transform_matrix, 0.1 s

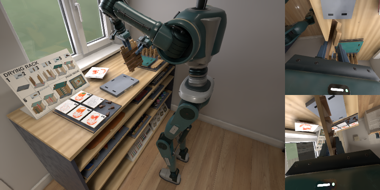R 445 -78 220, 33 76 -56, -92 39 0, 20. L 474 -28 266, -14 -32 -94, 92 -39 0, 33. Base. Camera -155 846 654, 41 -69 -60, -87 -50 -2
right matrix: -0.220 -0.920 0.325 0.445 -0.515 0.392 0.762 -0.078 -0.829 0.000 -0.560 0.220; gripper: 0.020
left matrix: 0.363 0.922 -0.136 0.474 0.864 -0.388 -0.320 -0.028 -0.348 -0.001 -0.938 0.266; gripper: 0.033
base: 0.000 0.000 0.000

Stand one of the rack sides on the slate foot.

right matrix: -0.218 -0.920 0.326 0.445 -0.513 0.392 0.763 -0.078 -0.830 -0.001 -0.558 0.221; gripper: 0.000
left matrix: 0.364 0.922 -0.135 0.474 0.864 -0.388 -0.321 -0.028 -0.348 0.000 -0.937 0.267; gripper: 0.000
